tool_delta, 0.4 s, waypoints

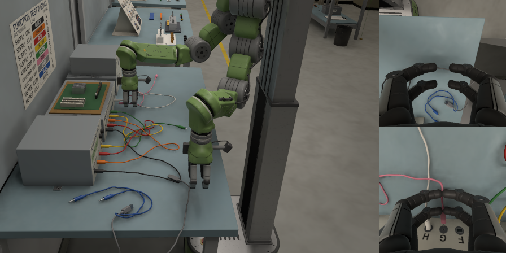R -222 747 1506, 1 99 10, 5 10 -99, 0, tips 19 -8 132, 18 6 132, -18 8 131, -18 -8 130. L 57 695 903, 0 100 0, 6 0 -100, 20, tips 18 18 130, 18 -18 131, -18 -18 130, -18 18 131. Base. Camera 781, 2 49 87, 100 -5 0

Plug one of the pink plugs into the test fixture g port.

R479500504501501502500t500510494i500485490m500488492r500512492 L500500500500500500501t500500500i500500500m500500500r500500500 B500500500
